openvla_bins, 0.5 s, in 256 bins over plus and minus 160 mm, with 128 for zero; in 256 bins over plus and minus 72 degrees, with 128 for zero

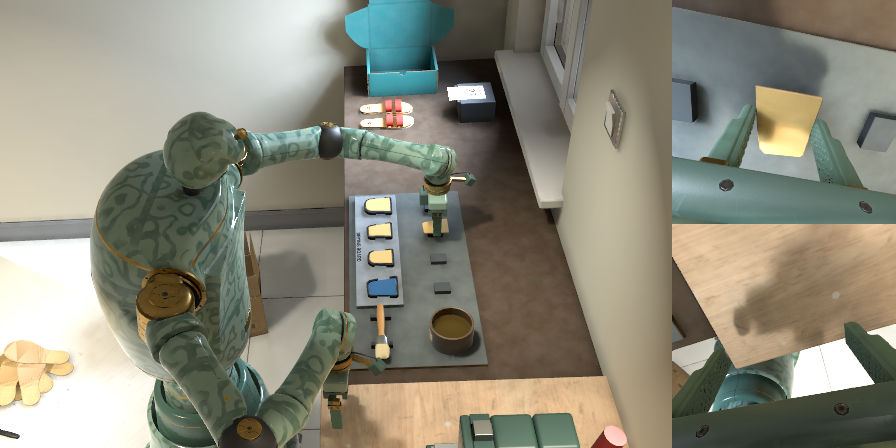R 8 359 1575, 6 76 65, -10 65 -75, 110. L 266 0 2027, 7 75 66, -6 66 -75, 53. Base. Camera 2171, -7 -75 -66

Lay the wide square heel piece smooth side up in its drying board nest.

128 128 128 128 128 128 255 91 158 77 128 128 128 110 128 128 128
